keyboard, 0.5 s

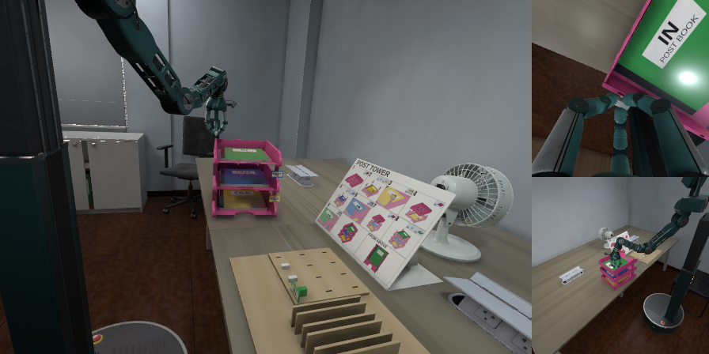R -217 154 1259, 0 100 0, 17 0 -99, 11, tips 0 -14 153, 12 7 152, -12 7 152. Base. Camera 1211, 2 27 96, 100 -7 0

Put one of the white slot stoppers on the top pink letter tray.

> f3 w1 e1 l1 x11
